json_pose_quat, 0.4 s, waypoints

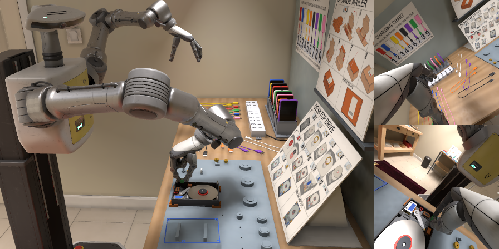R 488 -133 60, -4 0 -100, -100 1 4, 1, tips 17 39 134, 17 64 135, 7 49 68, -11 47 60. L 451 419 335, 0 0 -100, -100 0 0, 104, tips 9 10 133, 25 -112 135, 6 -113 135, -11 -113 131. Base. Camera 605 -1133 662, -9 92 -38, 100 9 -2
{"right": {"position": [0.488, -0.133, 0.060], "rotation": [0.014, 0.705, -0.709, -0.013], "gripper": 0.001, "thumb": [0.017, 0.039, 0.134], "index": [0.017, 0.064, 0.135], "middle": [0.007, 0.049, 0.068], "ring": [-0.011, 0.047, 0.060]}, "left": {"position": [0.451, 0.419, 0.335], "rotation": [0.000, -0.707, 0.707, -0.002], "gripper": 0.104, "thumb": [0.009, 0.010, 0.133], "index": [0.025, -0.112, 0.135], "middle": [0.006, -0.113, 0.135], "ring": [-0.011, -0.113, 0.131]}, "base": [0.000, 0.000, 0.000]}

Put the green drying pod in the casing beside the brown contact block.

{"right": {"position": [0.489, -0.132, 0.050], "rotation": [0.015, 0.687, -0.726, -0.016], "gripper": 0.000, "thumb": [0.017, 0.051, 0.130], "index": [0.019, 0.052, 0.131], "middle": [0.007, 0.049, 0.067]}}
